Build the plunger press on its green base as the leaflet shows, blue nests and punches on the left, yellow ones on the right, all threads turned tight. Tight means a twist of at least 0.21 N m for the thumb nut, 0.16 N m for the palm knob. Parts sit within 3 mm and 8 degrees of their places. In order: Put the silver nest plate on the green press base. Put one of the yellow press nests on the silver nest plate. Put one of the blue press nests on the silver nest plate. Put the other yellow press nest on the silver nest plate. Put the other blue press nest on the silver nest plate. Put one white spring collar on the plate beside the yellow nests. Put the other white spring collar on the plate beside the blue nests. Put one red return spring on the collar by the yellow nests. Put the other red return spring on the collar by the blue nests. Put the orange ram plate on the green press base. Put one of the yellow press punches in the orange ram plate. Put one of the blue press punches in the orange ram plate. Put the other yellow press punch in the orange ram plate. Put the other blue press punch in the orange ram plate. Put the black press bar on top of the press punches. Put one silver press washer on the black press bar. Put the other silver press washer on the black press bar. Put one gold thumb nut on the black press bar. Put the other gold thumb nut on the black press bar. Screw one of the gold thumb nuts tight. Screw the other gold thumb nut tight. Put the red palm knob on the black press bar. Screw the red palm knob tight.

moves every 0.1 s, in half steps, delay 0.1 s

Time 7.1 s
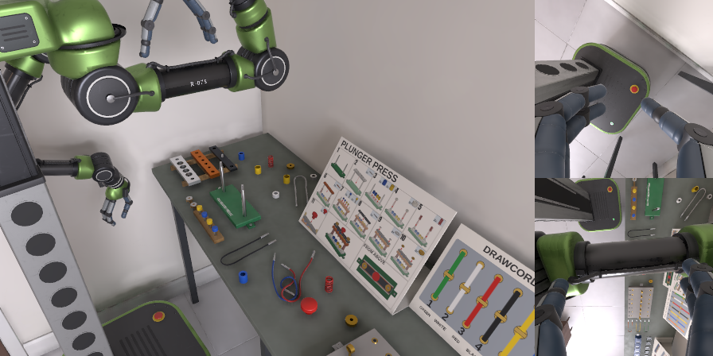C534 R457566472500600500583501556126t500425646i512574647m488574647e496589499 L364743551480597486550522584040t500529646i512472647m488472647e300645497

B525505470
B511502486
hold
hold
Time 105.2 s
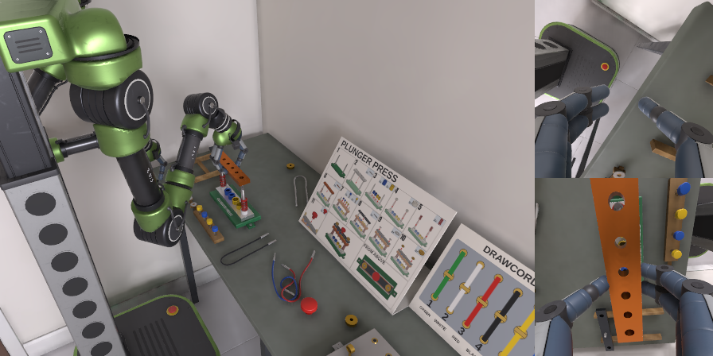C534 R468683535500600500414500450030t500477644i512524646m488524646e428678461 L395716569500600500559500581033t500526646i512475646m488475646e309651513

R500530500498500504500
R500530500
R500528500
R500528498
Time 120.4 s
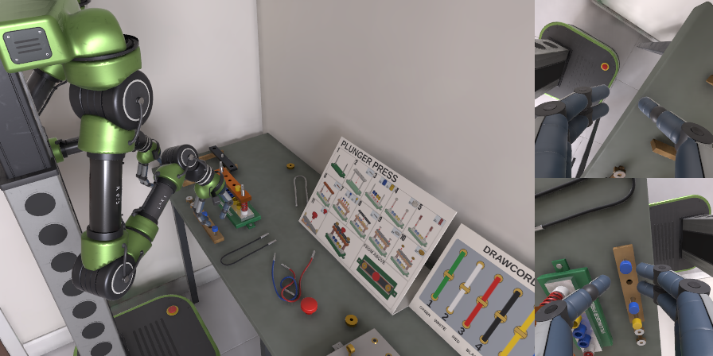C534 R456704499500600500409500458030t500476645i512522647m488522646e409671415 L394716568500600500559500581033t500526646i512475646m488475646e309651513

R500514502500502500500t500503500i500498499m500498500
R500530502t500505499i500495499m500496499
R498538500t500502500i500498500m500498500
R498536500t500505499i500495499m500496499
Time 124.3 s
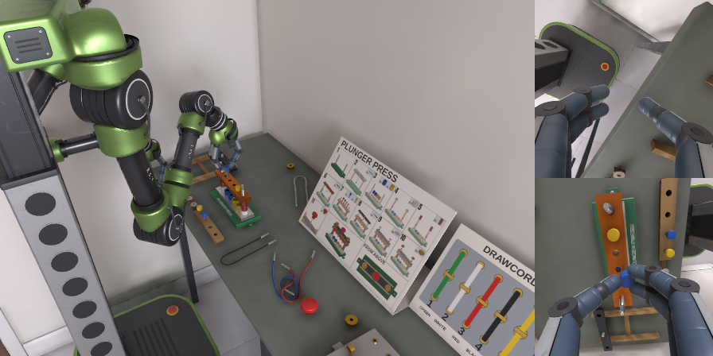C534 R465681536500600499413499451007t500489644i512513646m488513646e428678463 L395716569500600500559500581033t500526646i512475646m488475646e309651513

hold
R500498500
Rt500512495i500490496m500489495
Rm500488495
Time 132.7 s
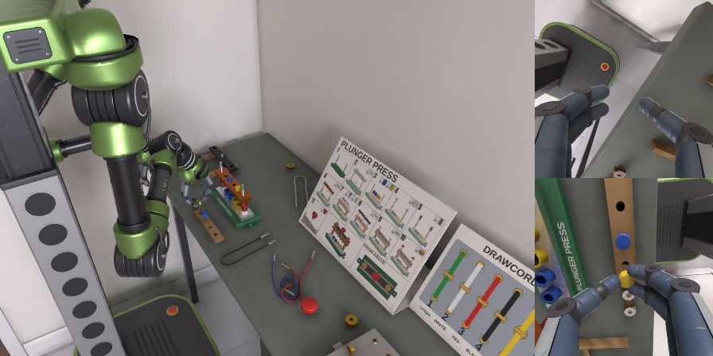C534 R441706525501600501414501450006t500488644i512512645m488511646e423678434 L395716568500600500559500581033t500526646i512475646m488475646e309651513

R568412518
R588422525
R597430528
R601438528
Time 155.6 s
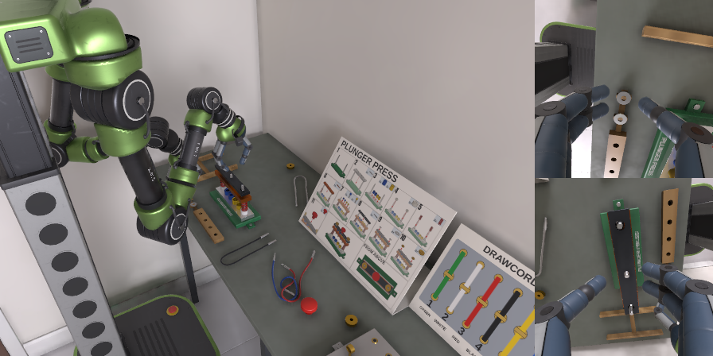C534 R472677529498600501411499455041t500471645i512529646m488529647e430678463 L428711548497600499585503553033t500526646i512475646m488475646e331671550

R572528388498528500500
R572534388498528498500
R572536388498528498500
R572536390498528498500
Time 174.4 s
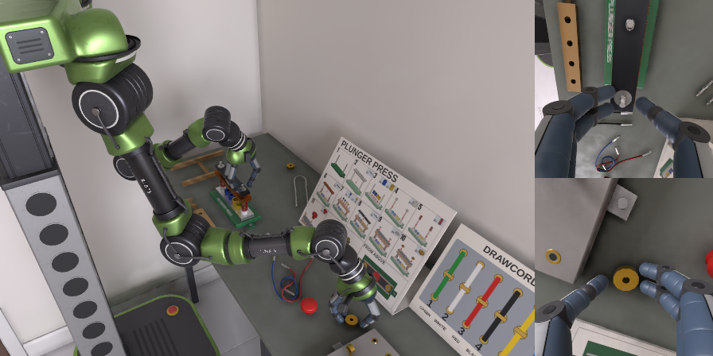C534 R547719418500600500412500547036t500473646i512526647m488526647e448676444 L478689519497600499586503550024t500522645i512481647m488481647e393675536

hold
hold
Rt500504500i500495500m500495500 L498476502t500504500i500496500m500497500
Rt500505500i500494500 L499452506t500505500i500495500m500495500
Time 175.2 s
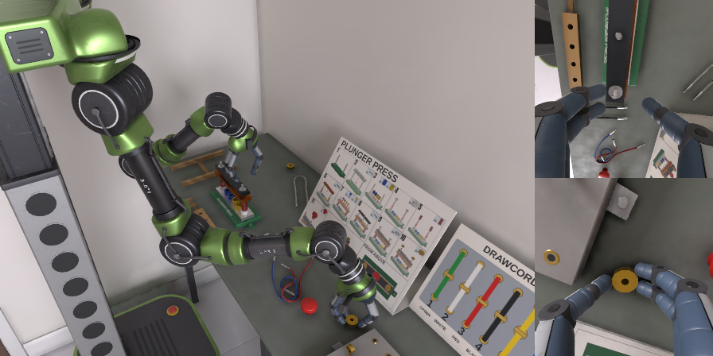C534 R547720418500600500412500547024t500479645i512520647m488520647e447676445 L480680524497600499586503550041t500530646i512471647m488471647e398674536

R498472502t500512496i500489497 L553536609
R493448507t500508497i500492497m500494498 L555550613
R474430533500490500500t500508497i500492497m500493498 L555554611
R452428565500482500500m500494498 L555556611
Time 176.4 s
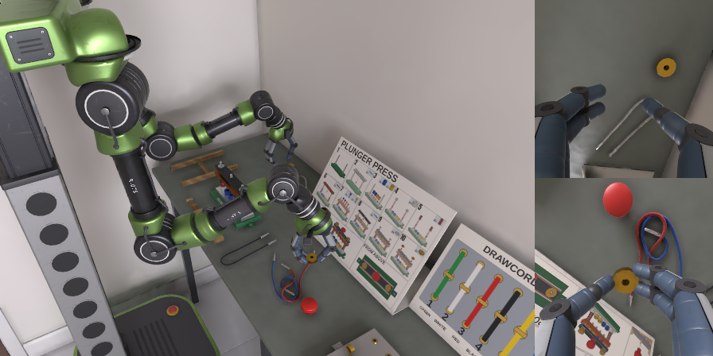C534 R523698452501600499401501514019t500482644i512518647m488518646e429679450 L509705579498600499586502552042t500530646i512471647m488471647e411668553

R420460615502468500500 L534534569
R420460613502466502500t500510497i500490497m500492498 L523522547
R422460613502466502500 L513512526502500498500
R420460613502466502500t500509497
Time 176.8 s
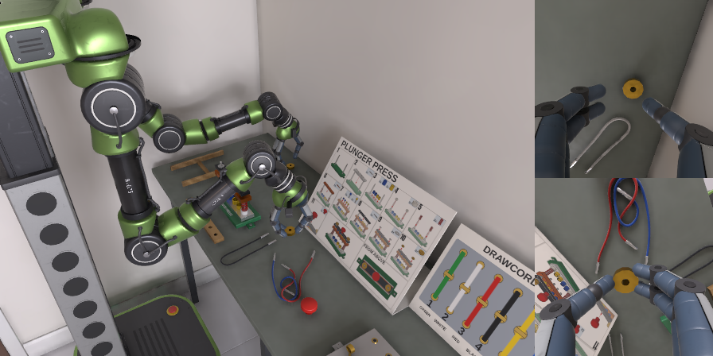C534 R510691472501600499400501495020t500481644i512518647m488518646e421679449 L515710591500600499585501553042t500530646i512471647m488471647e417665558

R420458613502468500500i500491497
R420458615502468500500t500508497i500492497m500493497
R420458615502468502500t500508498m500494498
R422460615502466502500t500507498
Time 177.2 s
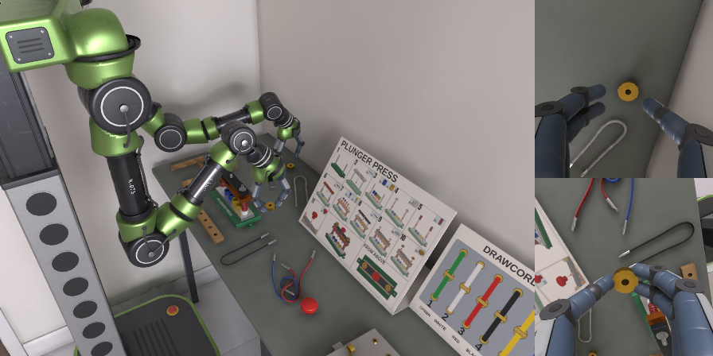C534 R497684490501600500403501477020t500481644i512518647m488518646e420679448 L515711591500600500585500553042t500530646i512471647m488471647e417664559

R422460613502466502500
R425462608502468502500
R434466593502474500500
R449472574500480500500
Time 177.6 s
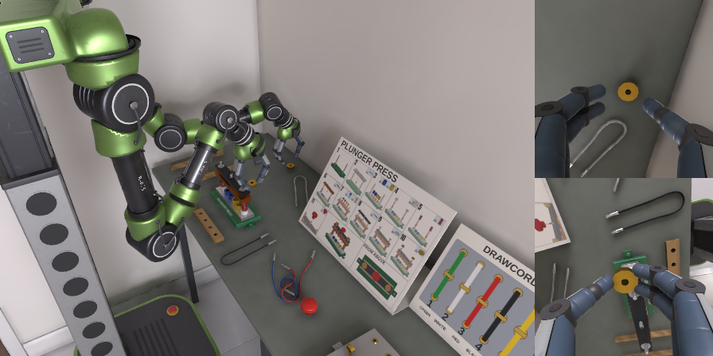C534 R484678509501600500409501459020t500481645i512518646m488518646e425679451 L515711591500600500585500553042t500530646i512471647m488471647e417664559

R461480556500484502500
R471484541502488502500
R481490524
hold
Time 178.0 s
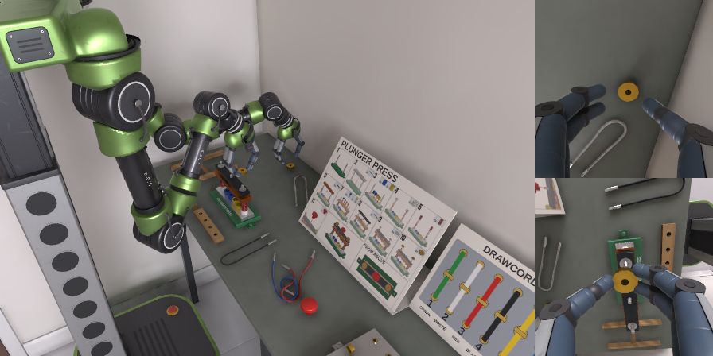C534 R478675518501600500413500450020t500481645i512518646m488518646e429679457 L515711591500600500585500553042t500530646i512471647m488471647e417664559

R496498503
hold
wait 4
R500500498
hold
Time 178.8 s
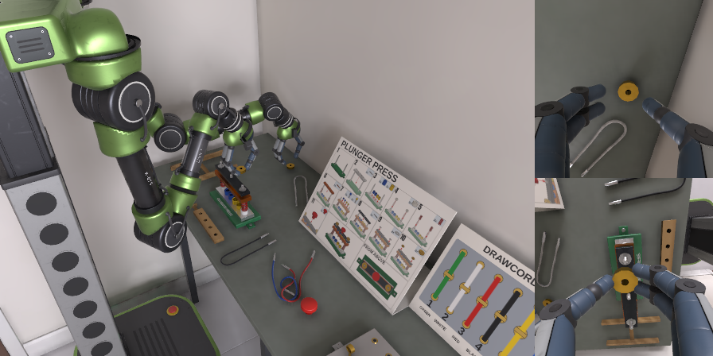C534 R477674519500600500413500450020t500481645i512518646m488518646e429679458 L515711591500600500585500553042t500530646i512471647m488471647e417664559

hold
R498498498
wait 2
R498518498498500500500
R496536498
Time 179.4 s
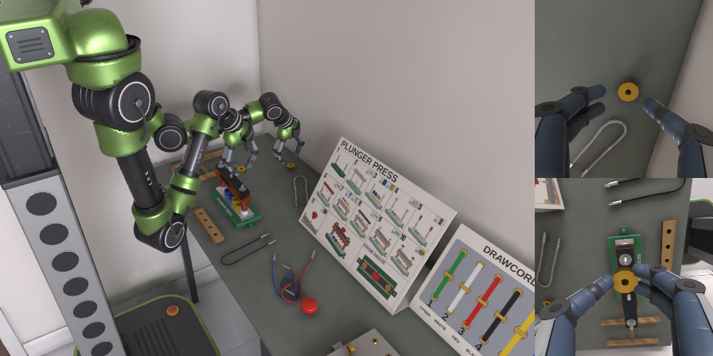C534 R478674519500600500413500450020t500481645i512518646m488518646e429679458 L515711591500600500585500553042t500530646i512471647m488471647e417664559

R496550498498500502500
R496550498
R498540498
R498528500
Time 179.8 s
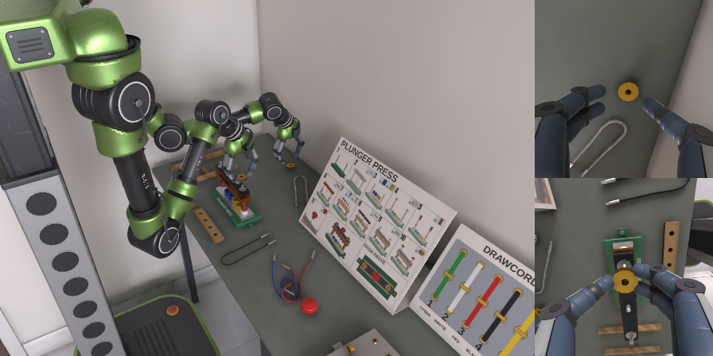C534 R477682519499600499413499450020t500481645i512518646m488518646e426679453 L515711591500600500585500553042t500530646i512471647m488471647e417664559

R498520500
R498516500
R498516500
R498516500
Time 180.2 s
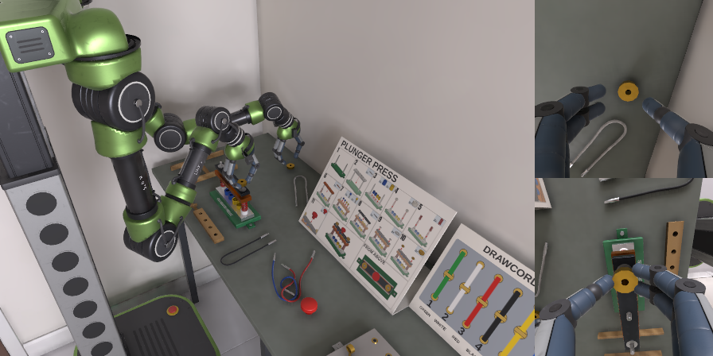C534 R477686519499600499413499450020t500481645i512518646m488518646e424679451 L515711591500600500585500553042t500530646i512471647m488471647e417664559

R498512498
hold
hold
R498498500498500500500i500494498m500494498
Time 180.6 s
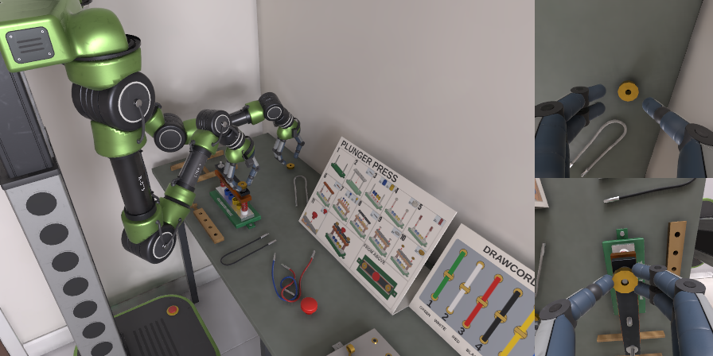C534 R477688519499600499413499450020t500481645i512518646m488518646e423679449 L515711591500600500585500553042t500530646i512471647m488471647e417664559

hold
hold
hold
R498500498t500504499i500497499m500497499 L504514502t500498499i500503499m500502499
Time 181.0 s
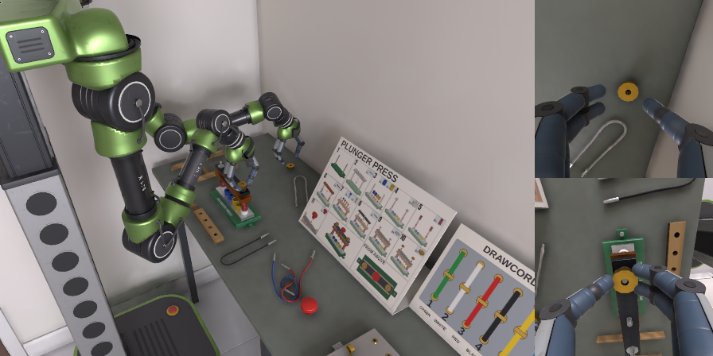C534 R477688519499600498413499450020t500481645i512518646m488518646e424679450 L515711591500600500585500553042t500530646i512471647m488471647e417664559

Rt500499500i500499500m500499500 L508528503t500492498i500507498m500506498
Rt500498500i500501500m500502500 L509536505t500497499i500503499m500503499
Rt500497500i500503500m500503500 L508534503t500492499i500506499m500506499
Rt500497500i500504500m500504500 L504528502t500502501i500498501m500499501
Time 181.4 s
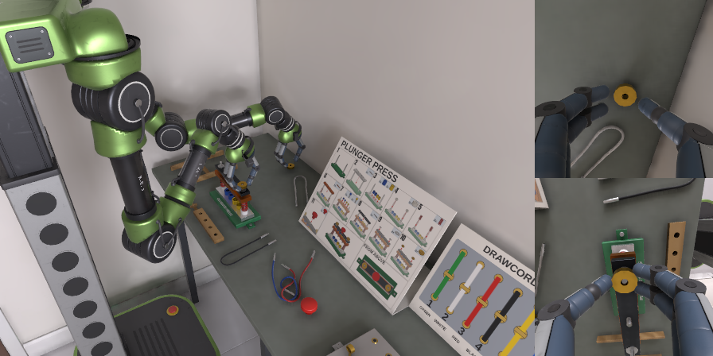C534 R477688519499600498413499450023t500479645i512519647m488518646e424679450 L516715592500600500585500553033t500525644i512476646m488475646e418663559

Rt500493500i500509500m500509500 L502522500m500498501
R498498500i500507500 L500514500
hold
hold
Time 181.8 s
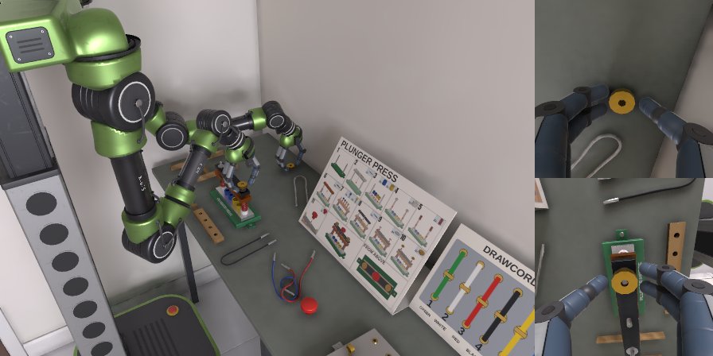C534 R478688519499600498413499450038t500472645i512527647m488527646e424679450 L517719592500600500585500553035t500527645i512474647m488474646e419663559

Ri500501500
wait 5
L498496498
hold
hold
hold
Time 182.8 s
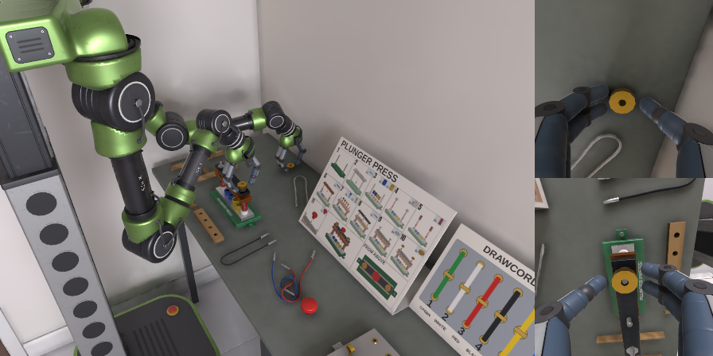C534 R477688519499600498413499450040t500471645i512528647m488528646e424679450 L517719592500600500585500553036t500527645i512474647m488474646e419663559

R498500498502498496500 Lt500497500i500504500m500504500
R496500498505496493500t500504500i500497500m500497500 Lt500496500i500505500
R496502498510496487500t500501500i500499500m500498500 Lt500496500i500505500m500505500
R496504498512496483500t500505499i500496499m500496499 Lt500496500i500505500m500505500
R496504498512496483500t500499500i500501500m500500501 Lt500496500i500504500m500504500
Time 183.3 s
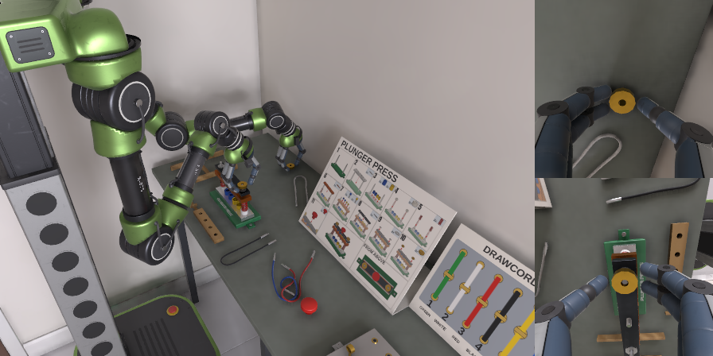C534 R478688519503600501414503449036t500473645i512526647m488526646e422679447 L517719592500600500585500553029t500524645i512478647m488477646e419663559

R496502498510496485500i500501500 L498496500t500500501i500501500m500501500
Rt500498501m500501501 L493478495t500493498i500506498m500505499
R498500498503498494500 L483458490t500485494i500512495m500511496
R498500500 L459440473t500480491i500516494m500514494
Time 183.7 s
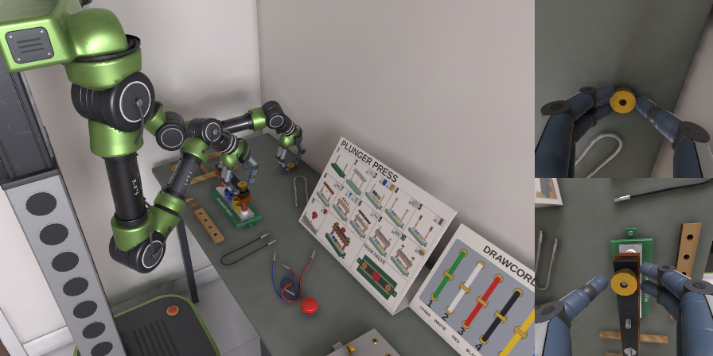C534 R477689518511599507416513447037t500473645i512526646m488526647e418678441 L517718592500600500585500553024t500522646i512481647m488481646e419663559

L433432456t500484493i500514495m500512495
L412430443t500485494i500515495m500512496
L403430436500502500500t500484494i500516494
L401432436i500517494m500513496
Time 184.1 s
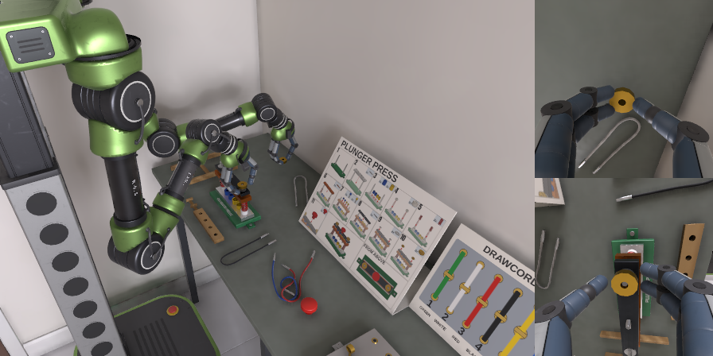C534 R477689518512599507416514447037t500472646i512527646m488526647e418678440 L508708586501600500585499553019t500519644i512481646m488483645e410669556

L399432433
L401432434
L399432433
L399432433500502502500t500485495i500516495m500512496
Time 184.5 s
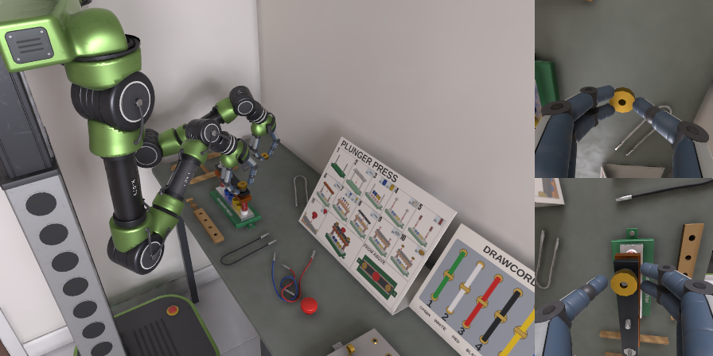C534 R477689518512599507416514447037t500472646i512527646m488526647e418678440 L492697575501600500586499552019t500519644i512481646m488483646e398674551

L399432435
L401432434
L403432436t500486495i500514495m500510496
L409438439t500488496i500513496m500509497
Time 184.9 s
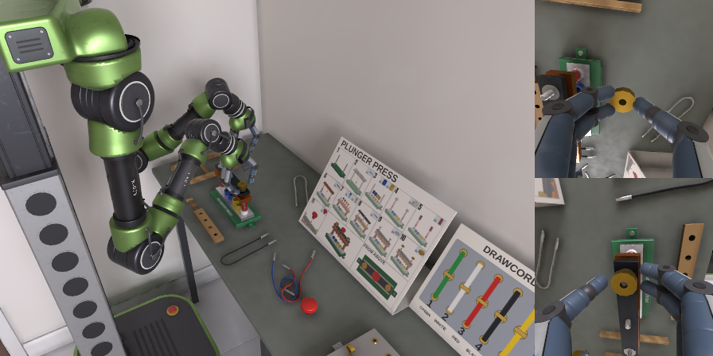C534 R477689518512599507416514447037t500472646i512527646m488526647e418678440 L475685564501600501586498551019t500519644i512482647m488483646e388677547

L416444446t500489496i500512496m500508497
L435458458498502504500
L453468470t500490497i500511496m500507498
L474482483
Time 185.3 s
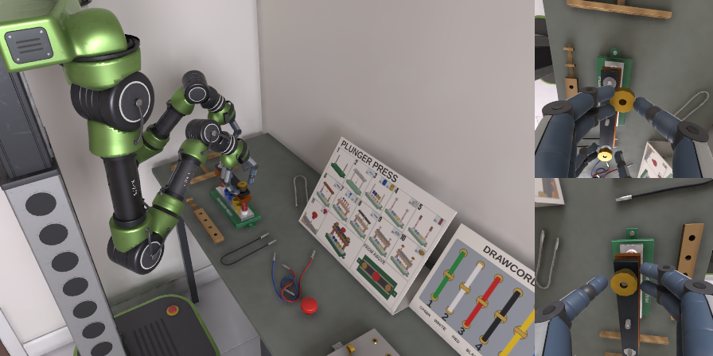C534 R477689518512599507416514447037t500472646i512527646m488526647e418678440 L462676556501600501586498551020t500519644i512481647m488483646e382678545

Lt500492497i500509496m500506498
Lt500494498i500508497m500504498
Lm500504499
Lt500492498
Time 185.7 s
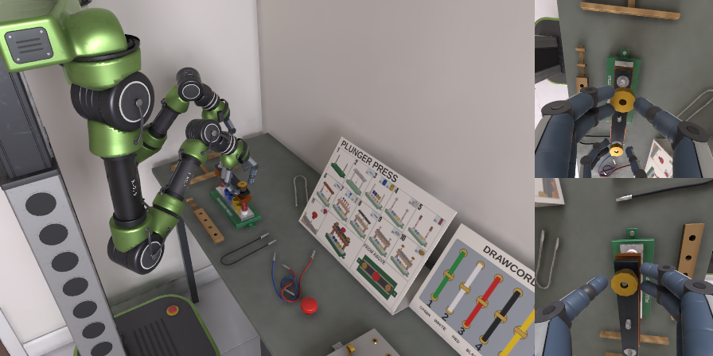C534 R477689518512599507416514447037t500472646i512527646m488526647e418678440 L458674553500600500586500550021t500520645i512481646m488483646e381678545

Lt500491497i500509497m500506498
L498508500498500500500
L498526500492500499500
L498544500488500499500
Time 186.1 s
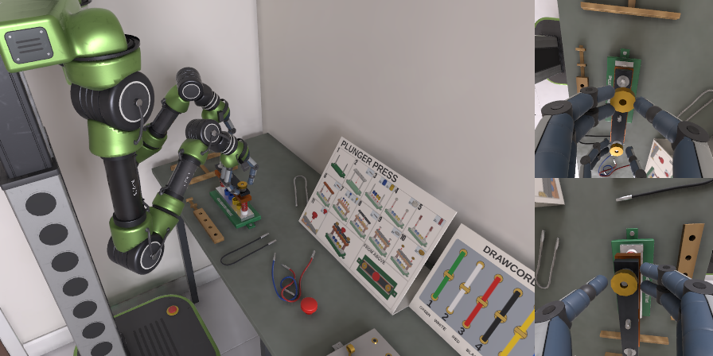C534 R477689518512599507416514447037t500472646i512527646m488526647e418678440 L458674553500600499586500550020t500520645i512481646m488483646e381678545

L498552500486500498500
R498498500 L498546500488500499500
L498534500492500499500
L498522500
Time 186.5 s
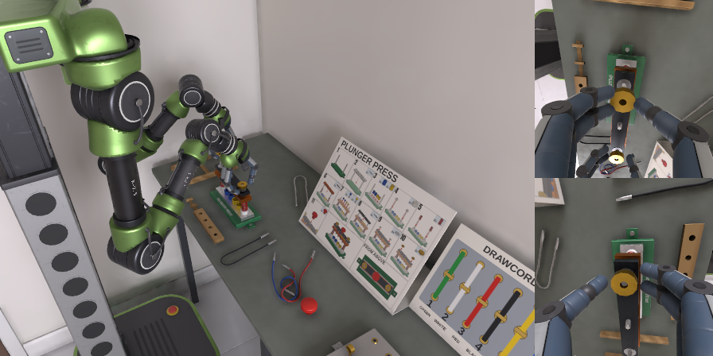C534 R477689518512599507416514447037t500472646i512527646m488526647e418678440 L458682553500600492586504550020t500520645i512481646m488483646e375679545

L498518500
L500516500
L498516500
L498514500
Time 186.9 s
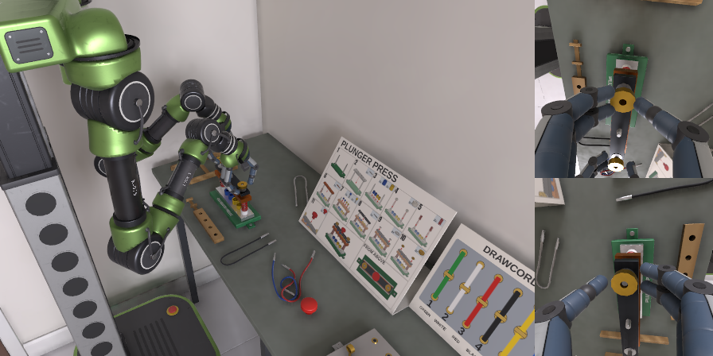C534 R477689518512599507416514447037t500472646i512527646m488526647e418678440 L458685553500600491586504550020t500520645i512481646m488483646e373679545

hold
hold
hold
Lt500491497i500510497
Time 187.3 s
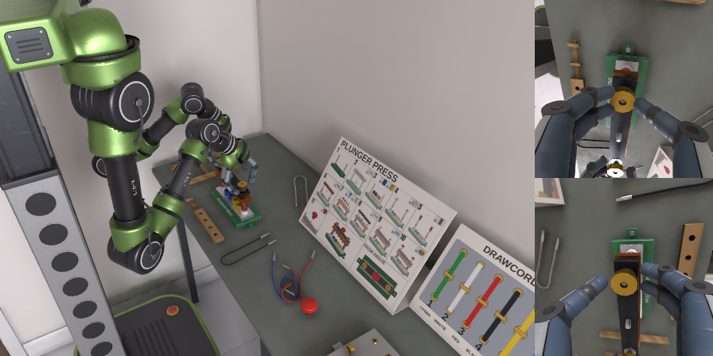C534 R477689518512599507416514447037t500472646i512527646m488526647e418678440 L458687553500600491586504550020t500520645i512481646m488483646e371679545

hold
Lt500493498i500507498m500504499
Lt500498499i500503499m500502499
Lt500501500i500499500m500499500
Lt500502500i500498500m500498500
Lt500503500i500497500m500497500
Lt500504500i500496500m500496500
Lt500505500i500495500m500494500
hold
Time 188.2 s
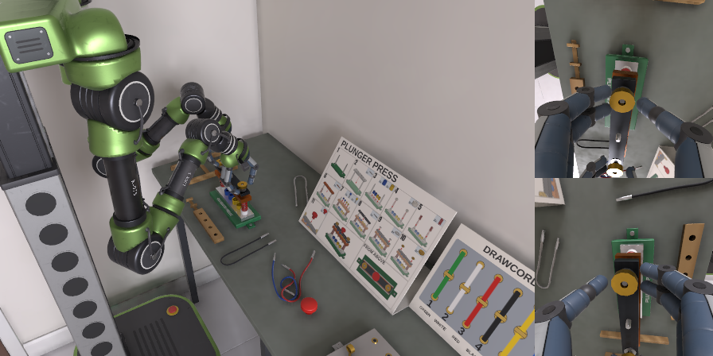C534 R477689518512599507416514447037t500472646i512527646m488526647e418678440 L458687553500600491586504550029t500524645i512477647m488478646e371679545

Lt500502501
Lt500501501
hold
L498502498504500497500
L496504498509502493500
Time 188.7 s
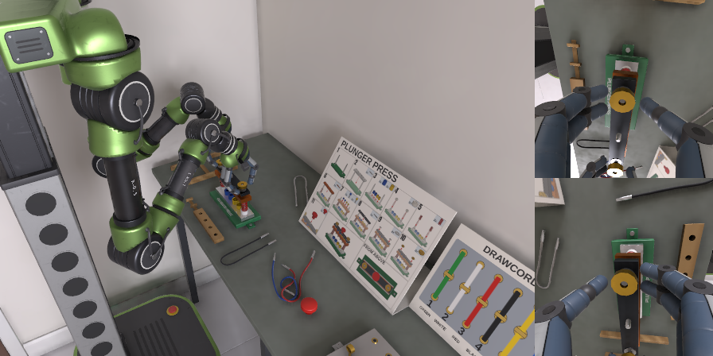C534 R477689518512599507416514447037t500472646i512527646m488526647e418678440 L458687553500600491586504550036t500527646i512474647m488474646e371679545

L496504498518502486500
L494506497522504483500
L494506497522504483500
L494506497518504486500
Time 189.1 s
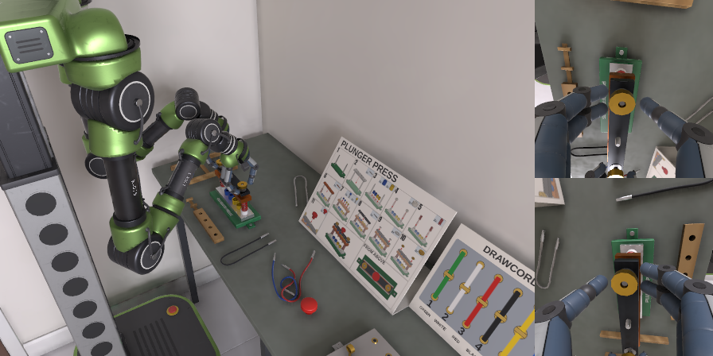C534 R477689518512599507416514447037t500472646i512527646m488526647e418678440 L458688553508600501587493549036t500527646i512474647m488474646e366679545

hold
hold
hold
hold
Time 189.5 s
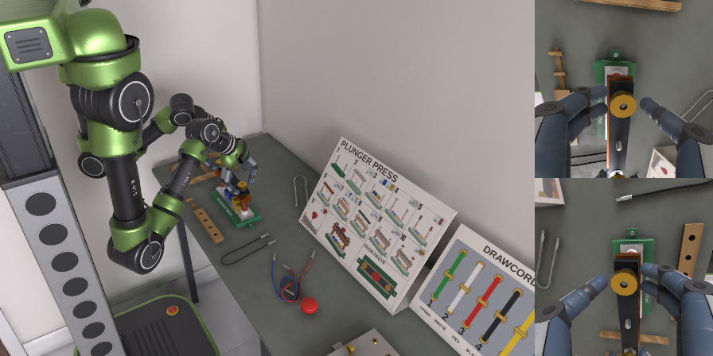C534 R477689518512599507416514447037t500472646i512527646m488526647e418678440 L458689553512599506587486547036t500527646i512474647m488474646e361679546

R494500481 L492498483
R488500464500500502500 L486498466
R481500453 L479498455
R477498457 L475500457
R468500468 L468500468
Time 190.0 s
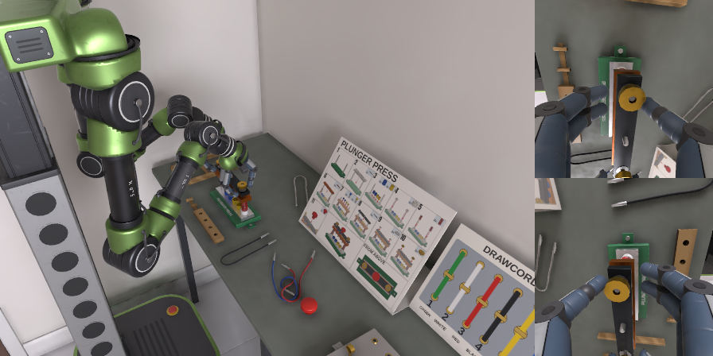C534 R476689514512599507416514447039t500471646i512527646m488526647e416678436 L456689549513599507587486547038t500530646i512474647m488474646e359679546

R458500481 L460500481t500496499
R452500500500500500500t500505499 L454500500t500495499
R453498519 L453500519t500494498
R463498540t500505499 L463500538t500494499
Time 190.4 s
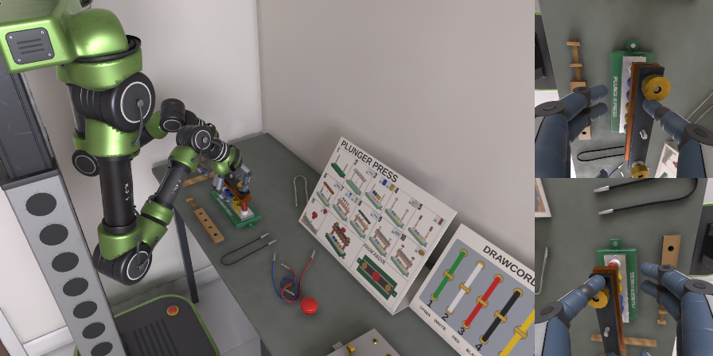C534 R471689509512599507416514448040t500470646i512527646m488526647e413676430 L452689544513599506588486546040t500531646i512474647m488474646e355678548

R478498552 L475500553502496500500t500496499
R498500552 L498500552
R519502545t500496500 L519502543t500503501
R533502528t500495501 L535500526t500504501
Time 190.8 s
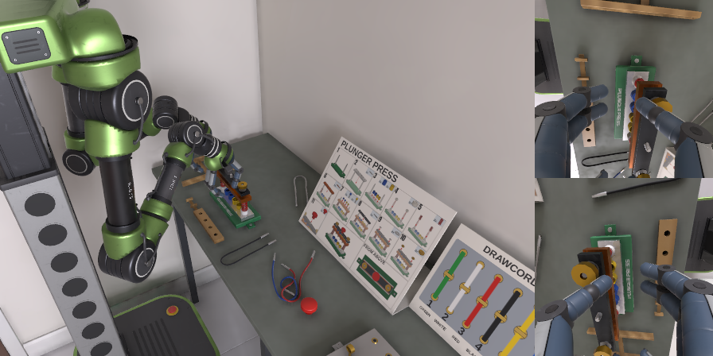C534 R466689515512599507416514447032t500478644i512527646m488526647e417677433 L446689549513599507587486546031t500522644i512474647m488474646e349677547

R541502511t500493501 L541500511t500505501
R541500493t500492502 L541500493t500507502
R539500479t500492502 L537500478t500507502
R530500465 L531498463t500506501
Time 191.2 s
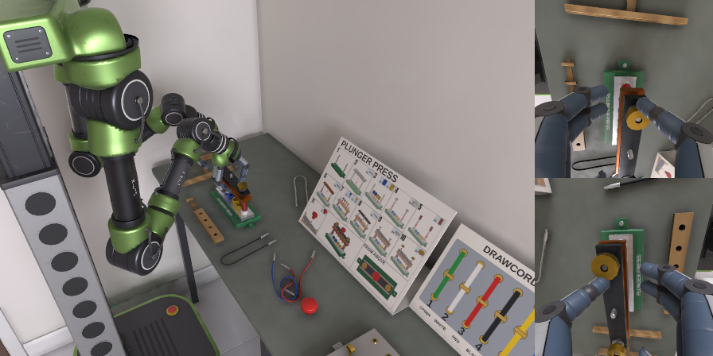C534 R471689520511599507417513447037t500473645i512527646m488526647e418678438 L452689555512599507587486548034t500525645i512474647m488474646e355678546

R519500458 L519498458
R501500458t500501500 L501498456
R484500462t500503499 L484498462t500498500
R469498474t500504499 L469498472t500497500
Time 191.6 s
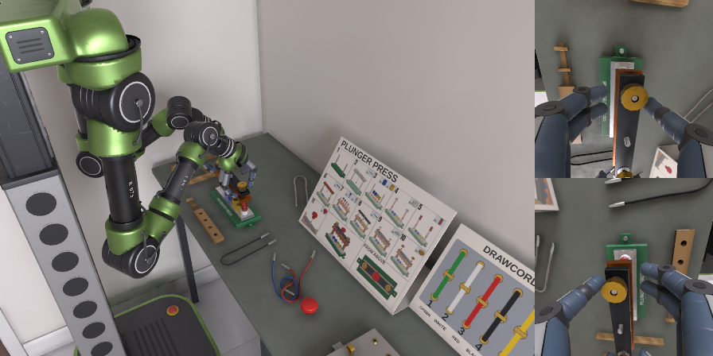C534 R476690514511599507416513447042t500468646i512527646m488526647e415678436 L456689548512599507587486547040t500531646i512474647m488474646e359679546

R459500485t500505499 L460500483t500495499
R456500501t500506499 L456500501
R453498519t500507499 L454500517t500493499
R461498538t500506499 L461500538t500494499
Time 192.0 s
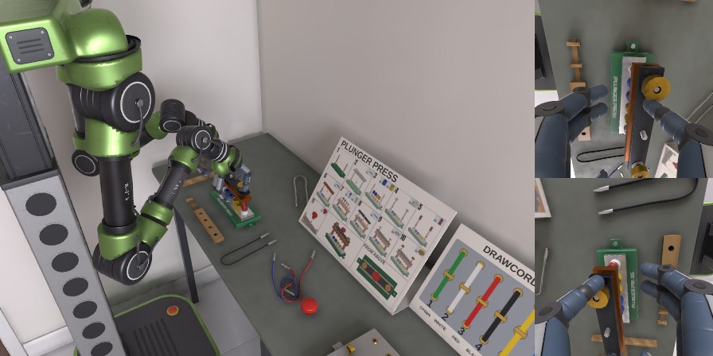C534 R472690510512599507416514448041t500468646i512527646m488526647e413676430 L452689544513599507587485546040t500531646i512474647m488474646e355678548

R476498551t500503500 L473500555t500495499
R498500552t500499500 L497502556
R519502545t500497501 L519502545t500503500
R535502526t500496501 L535502526t500504501
